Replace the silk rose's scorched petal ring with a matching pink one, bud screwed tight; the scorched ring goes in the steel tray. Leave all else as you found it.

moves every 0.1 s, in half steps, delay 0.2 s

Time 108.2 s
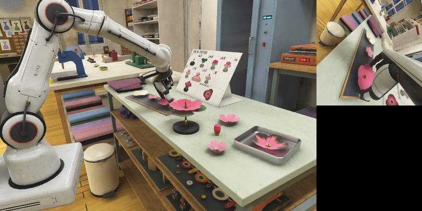C520 R504583511533594512467499594069t521505677i521629678m509562593r486558584l470558576e418482421

R509418459m500502498r500502498l500501498
R512414443
R516422432499500502500
R519432424m500500499r500502499
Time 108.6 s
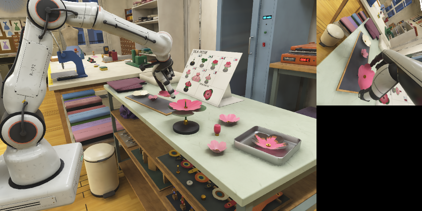C520 R506567504533593513466499594070t521505677i521629678m509564590r486559580l469559573e413479415

R521440416499500502500
R523448411
R522454406
R522464406
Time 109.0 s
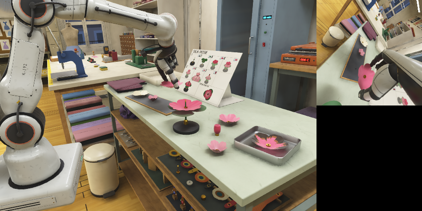C520 R510552487533593514466498594070t521505677i521629678m509564589r486561579l469559572e410477409

R524470402497498501500
R524480401
R525490403497500503500
R522504415
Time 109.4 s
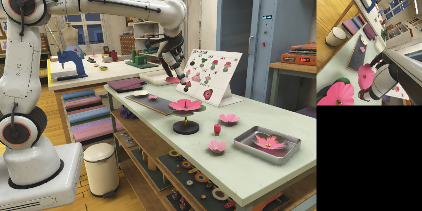C520 R515545467533593514465498594070t521505677i521629678m509564589r486561579l469559572e410477405

R517516430
R511522455
R506520477
R501516492
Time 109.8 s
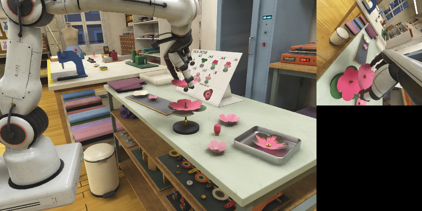C520 R520546450532594514465498594070t521505677i521629678m509564589r486561579l469559572e413477402

R499510497
hold
hold
hold
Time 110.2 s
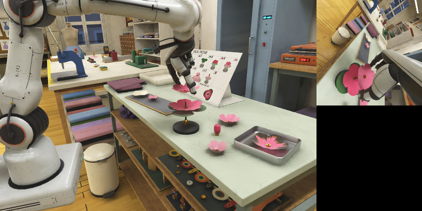C520 R520550448532594513465499594070t521505677i521629678m509564589r486561579l469559572e414478402

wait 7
R498500499
Rt500514501
hold
hold
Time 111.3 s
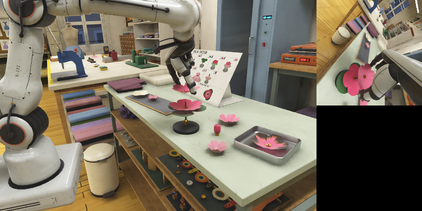C520 R520550448532594512465499594070t521505677i521629678m509564589r486561579l469559572e414478402

R498500499
R498504499
R498508499
R498510499502502501500
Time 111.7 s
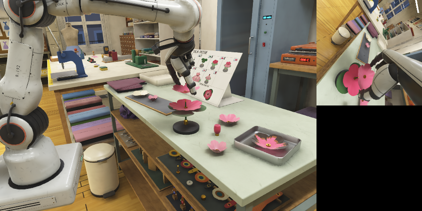C520 R520550448532594512465499594070t521505677i521629678m509564589r486561579l469559572e414478402

R498510499
R499510497
R499510497
R498510499
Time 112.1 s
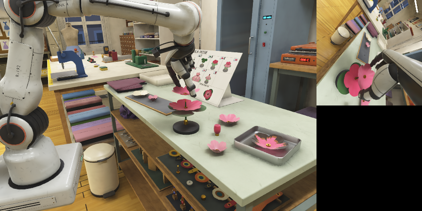C520 R520552449531594513466498594070t521505677i521629678m509564589r486561579l469559572e414478402

R498508499
R498508499
R498508499
R498510499
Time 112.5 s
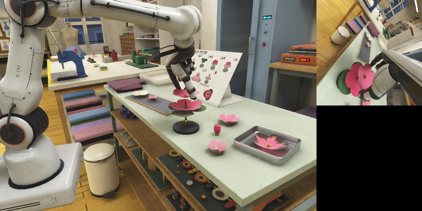C520 R520555448531594513466499594070t521505677i521629678m509564589r486561579l469559572e414478402

R498510499
R499510497
R497510497
R497510497
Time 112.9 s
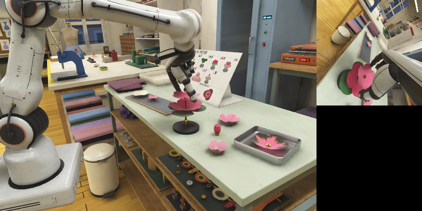C520 R520557449531594513466498594070t521505677i521629678m509564589r486561579l469559572e415478402

R498508499
R498508499
R498510499
R498510499
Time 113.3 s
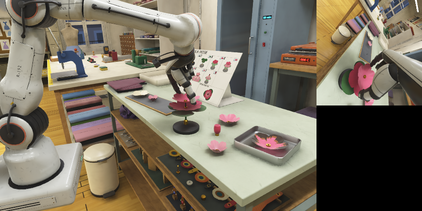C520 R520560448531594513466498594070t521505677i521629678m509564589r486561579l469559572e415478402

R498510499
R498510499
R498510499
R498508499
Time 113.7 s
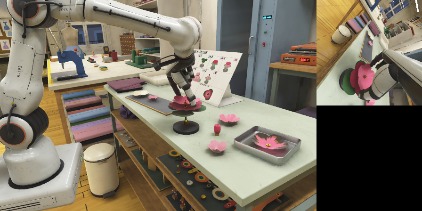C520 R520563448531594513466498594070t521505677i521629678m509564589r486561579l469559572e416478402

R498506499
R498506499
hold
R498498499
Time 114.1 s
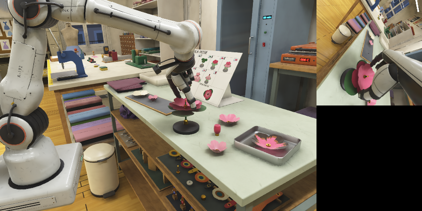C520 R520565448531594513466498594070t521505677i521629678m509564589r486561579l469559572e416479402

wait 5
Rt500513500i501487501
Rt500506500i500494500
Rt500499500i500501500
hold
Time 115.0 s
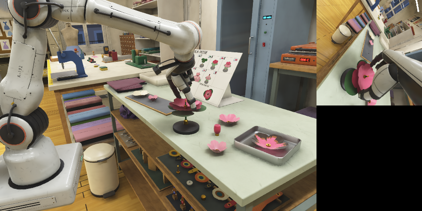C520 R520565449531594513466499594071t521504677i521629678m509564589r486561579l469559572e416479402

Rt500499500i500502500
Rt500499500i500502500
Rt500497500i500504500
Rt500493500i500506500m500498507r500496504l501498505
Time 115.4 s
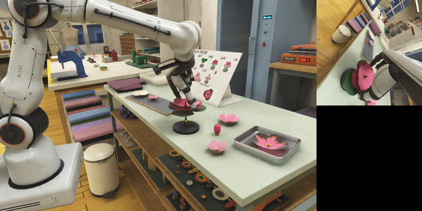C520 R520565449531594513466498594074t521502677i521631678m509564589r486561579l469559572e416479402

Rt501493500m500499508r500497509l500498505
Rt501496500m500500508r500497509l501498508
Rm500500509r500499503
Rm500499508r500500503l500500504
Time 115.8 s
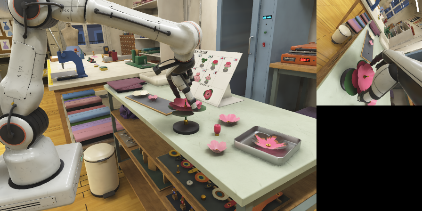C520 R520565449531594513466498594083t521496677i521637678m509562595r486558584l469557576e416479402

Rt500501500r500500503l500500502
R499488497m500500502r500501504l500500503
R499472497i500499500m500500501r500500504l501499503
R508462501t500502500i500498500r500500502l501499502
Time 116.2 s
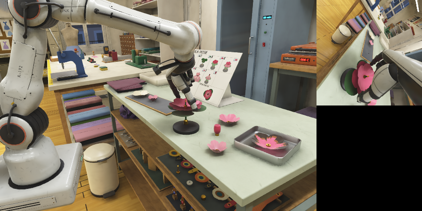C520 R520565449531594513466498594083t521495677i521638678m509562604r486557590l469556582e416479402

R524462504500502500500t500501500i500499500
R552476509500504500500t500504500i500496500
R578492513499504497500i500496501m500500499l500500499
R590512515499504497500t499500500i501500500m500500501l501500500
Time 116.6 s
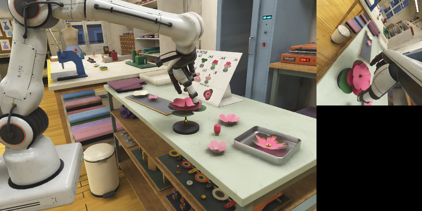C520 R525557449532594513467498594080t522497677i521636678m509562605r486557593l470555585e420480403

R595520518501506496500t499504500i500497500l501500500
R591530517502506494500t500504500i500495500m500500501l500500501
R587538516500506494500i499496500
R584548515500506494500t500504500i500497500
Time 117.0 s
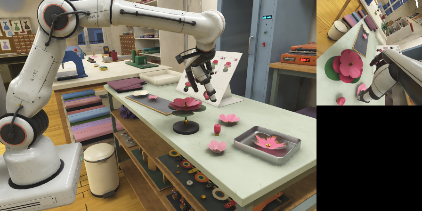C520 R544560453532594511470499596074t521501677i521631678m509562606r486557593l470555585e438490405

R578556513502506494500t500504500i500497500
R562558510502506494500t500499500i500502500
R542556505t500503500i500497500m500500499l500500499
R524542504500502494500t500501500i500498500
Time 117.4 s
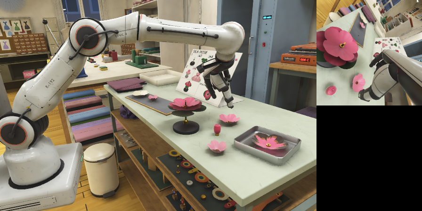C520 R562571456534594509474500597067t521506677i521627678m509562606r486557593l470555585e453504407

R510530501t500504500
R502516501t500499500i500502500
R498512499t500502500i500499500
Rt500507500i500493500m500500497r500500497l501500498
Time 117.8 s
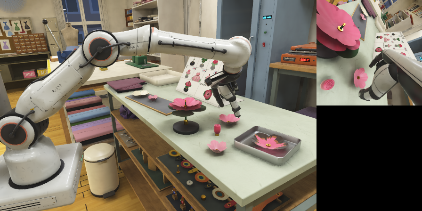C520 R567580457536593508476500597064t521508677i521626678m509562605r486557593l469555584e455507408

R498500499t501513500i501487500m500499495r500500496l501501496
Rt500498500i500502500m500500501r500500501l500500501
Rt500493500
hold
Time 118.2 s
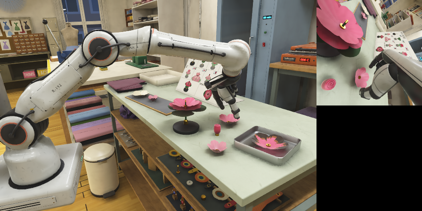C520 R567581457536593509476500597054t522514677i521619679m509561602r486557591l470556582e455507408

hold
hold
R496512499
R496528499503502499500
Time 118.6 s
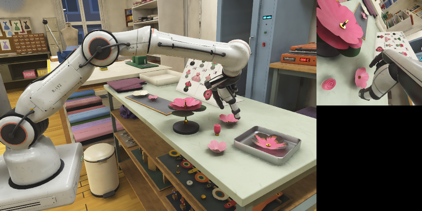C520 R567581457536593509476500597064t521508677i521625679m509562605r486557594l469555585e455507408

R496532499
R498524499500500500500t500502500
R498516499t500505500i500497500
R498510499
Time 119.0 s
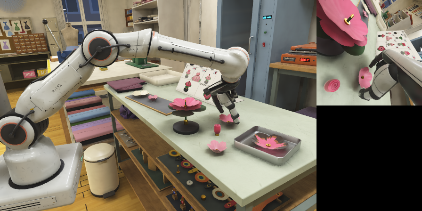C520 R567587457536593509477500597064t521508677i521625679m509562605r486557594l469555585e455507408

Rt500504500
Rt500503500i500497500
Rt500503500
Rt500503500i500497500
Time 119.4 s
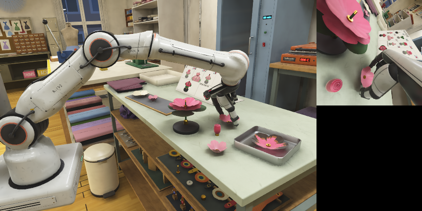C520 R567589457536593509476500597057t522513677i521622678m509562605r486557594l469555585e455508408

Rt500504500i500497500
Rt500501500i500499500
Rt500506500i501494500m500500497r499500497l501500497
R498494499t500512499i501488499m500499495r500500496l501501496
R498488499t500513499i501487499r500500496
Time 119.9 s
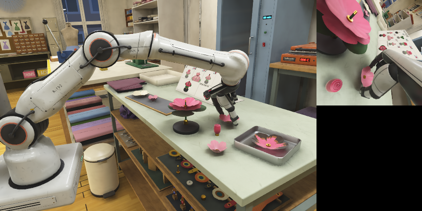C520 R567589457536593509476500597054t522515677i521620678m509562604r486557593l470555584e455508408

R498478499500502500500t501515499i501486499m500500495r500500496l501501496
R496470499500504500500i501486499m500500495r500500496
R490454499500506500500m500500496r500501496l501501497
R484438497500510500500m500500496r500501496l500501497
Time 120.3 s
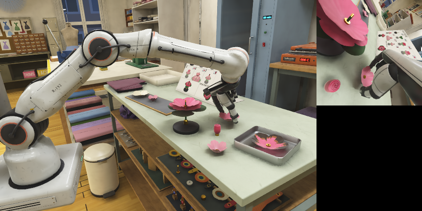C520 R567585457536593508478500598052t521517677i522619678m509561597r486557587l470557579e454506408

R470420494502516501500t501515499m500500496r500501496l500501497
R454414493502520501500
R435410491502524501500m500501497r499501497l500501497
R425420490502524501500
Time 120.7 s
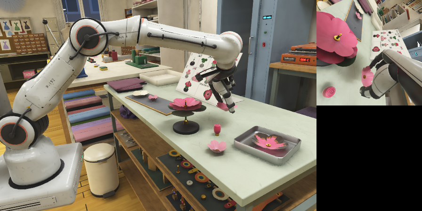C520 R561569456537593505489499599052t522516677i522618678m509561593r486558583l470558575e443495407

R416428487502524501500m500502498r499502498l500501498
R410438485499526502500
R404448485499526502500
R402460485501522503500m500501499r500502499
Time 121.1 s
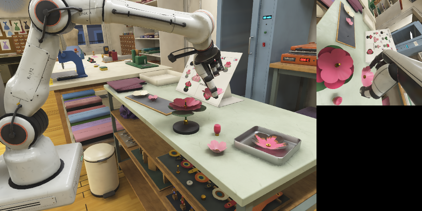C520 R546555453538592500506497600053t522517677i522618678m509563590r486559580l469559573e426483405

R408478485501518503500
R418492486499514502500
R446506491499508504500
R470514494499504504500
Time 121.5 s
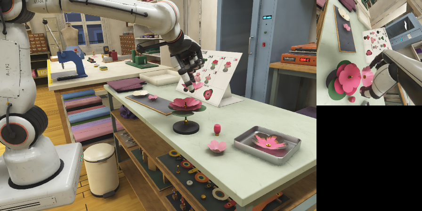C520 R523548450538592495524495597053t522517677i522618678m509564589r486561580l469559572e395474402

R488516498
R494508498499502502500
R498502499
hold
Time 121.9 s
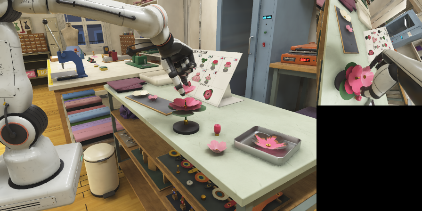C520 R519551449536593494527496596053t522517677i522618678m509564589r486561580l469559572e392473401

hold
hold
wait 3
R501502498
R501506498501498498500
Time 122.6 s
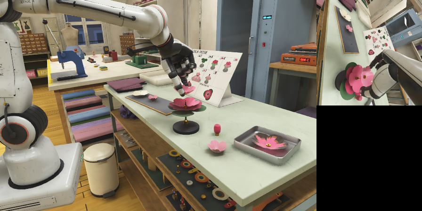C520 R519551449536593494527496596053t522517677i522618678m509564589r486561580l469559572e392473401

R501510498499496497500
R501510498
R498510499499498497500
R498510499
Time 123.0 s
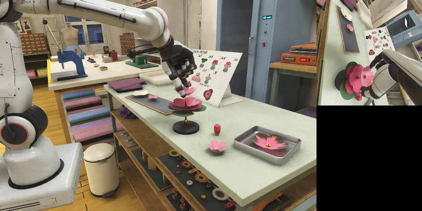C520 R520553449537593494525497597053t522517677i522618678m509564589r486561580l469559572e393473401

R499510497
R501508498
R498508499
R498510499
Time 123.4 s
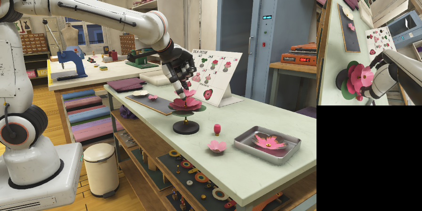C520 R520555449538592493524497597053t522517677i522618678m509564589r486561580l469559572e393473401

R498510499t502515499i500486500
R499510497
R499510497
R498510499
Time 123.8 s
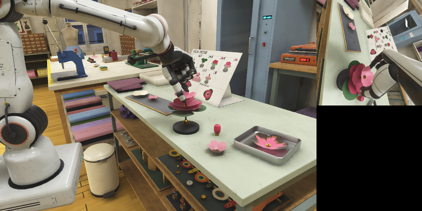C520 R520558449538592493524497597053t522517677i521619678m509564589r486561580l469559572e393473401

R498510499
R498510499
R501510498
R500510500
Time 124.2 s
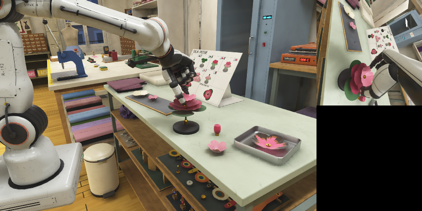C520 R520560449538592493524497597053t523517677i521619678m509564589r486561580l469559572e394473401

R498508499
R498506499
R498498499
hold
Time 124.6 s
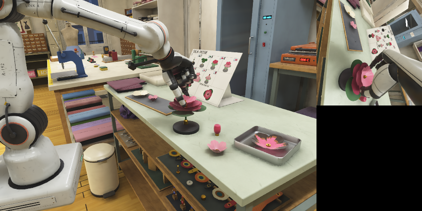C520 R520562449539592493524497597053t522517677i520619678m509564589r486561580l469559572e394473402

hold
hold
Rt500514499
hold
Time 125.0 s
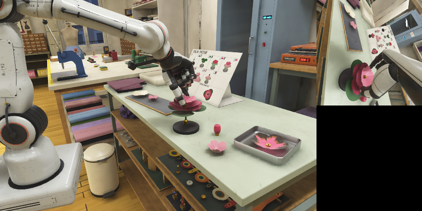C520 R520561449538592493524497597053t523517677i521619678m509564589r486561580l469559572e394473402

Rt500508500i501492500
Rt500501500i500499500
Rt500499500i500501500
Rt501499500i500502500
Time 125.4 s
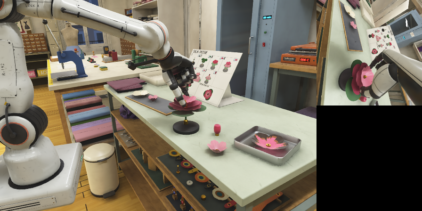C520 R520561449538592493524497597054t522516677i521619678m509564589r486561580l469559572e394473402

Rt500498500i500502500
Rt500498500i500502500
Rt499492500i500506500m500499505r500499502l500499502
Rt499493500m500498510r500500505l500499505
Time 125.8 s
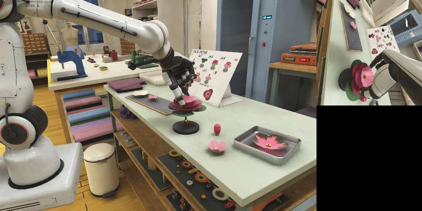C520 R520561449538592493524497597058t522514677i521622678m509564589r486561580l469559572e394473402

Ri500502500m500497511r500498506l500498504
Rt500499500i501499500m500500508r500495506l501498507
Rm500500506r500496506
Rr500498505l500501504
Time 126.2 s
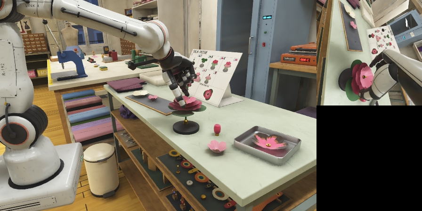C520 R520561449538592493524497597065t521507677i521626678m509561601r486558586l469557578e394473402

R499492497m500500503l501500502
R499476497r500500503l501499503
R503458490r500501503
R511448474500498500500t500504500i500496500m500500499r500501501l500499501
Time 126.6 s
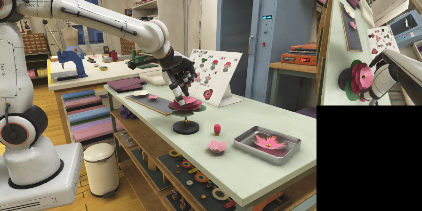C520 R520559449538592494524497597065t522507677i521625678m509562605r486556592l470556583e394473401

R521454450499498502500t500501500i500499500m499500500r500501501
R531478426499496504500t500504500i500496500
R541504408t500504500i500496500m500500501l501500500
R542524404499496502500
